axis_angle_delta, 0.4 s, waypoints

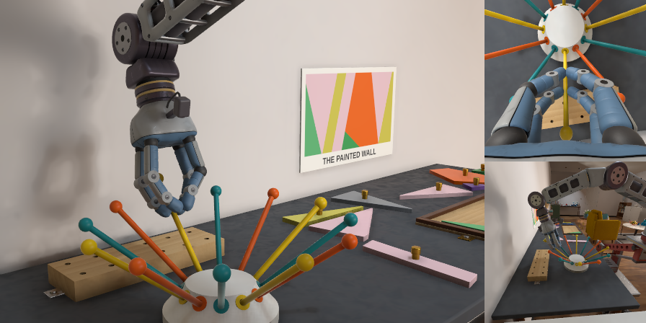R 316 -669 124, 6 36 -93, 99 -16 0, 0, tips 18 -5 146, 18 8 146, -18 10 147, -18 -10 147. Base. Camera 758 -49 326, -67 -72 -18, -74 68 0

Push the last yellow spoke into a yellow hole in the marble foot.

position: 0.3 1.6 -1.3; thumb: 0.0 0.3 -0.1; index: 0.0 -0.3 -0.2; middle: 0.0 -0.6 -0.2; ring: 0.0 0.6 -0.2
